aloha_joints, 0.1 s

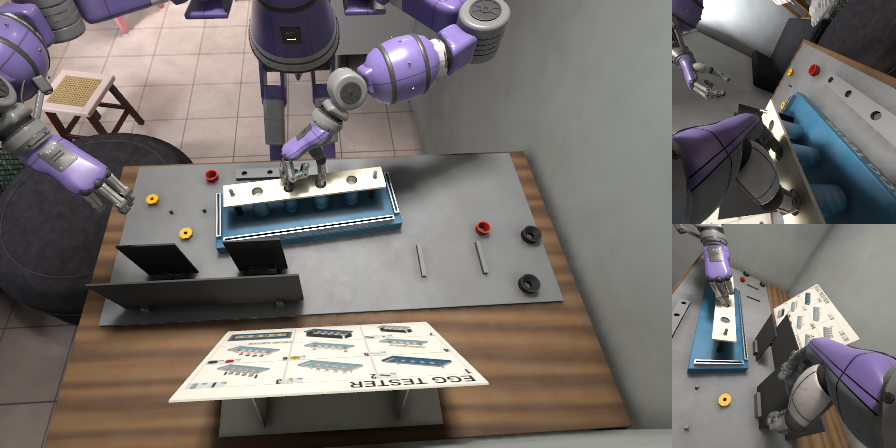R joints 127 56 -90 65 119 -74 -50, 594 -318 234, 0 0 -100, 53 85 0, 44, tips 15 17 125, 24 76 125, 6 76 125, -10 40 66. L joints 119 44 -101 119 59 -42 -3, 504 24 126, 48 6 -88, -11 99 0, 35, tips 15 -13 125, 15 -81 125, 6 -43 74, -10 -40 66. Torso joints 410. Base. Camera 989 58 797, -49 4 -87, 6 100 1
[2.078, 0.761, -1.759, 2.082, 1.025, -0.726, -0.057, 0.36, 0.015, -0.013, 0.125, 0.015, -0.081, 0.125, 0.006, -0.043, 0.074, -0.010, -0.040, 0.066, 2.218, 0.972, -1.577, 1.143, 2.084, -1.296, -0.875, 0.46, 0.015, 0.017, 0.125, 0.024, 0.076, 0.125, 0.006, 0.076, 0.125, -0.010, 0.040, 0.066, 0.410, 0.000, 0.000, 0.000]

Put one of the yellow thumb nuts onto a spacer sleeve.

[2.125, 0.780, -1.741, 2.093, 1.108, -0.746, -0.091, 0.37, 0.015, -0.013, 0.125, 0.015, -0.081, 0.125, 0.006, -0.043, 0.074, -0.010, -0.040, 0.066, 2.242, 0.980, -1.564, 1.152, 2.078, -1.325, -0.855, 0.45, 0.015, 0.019, 0.124, 0.024, 0.075, 0.125, 0.006, 0.076, 0.125, -0.010, 0.040, 0.066, 0.410, 0.000, 0.000, 0.000]
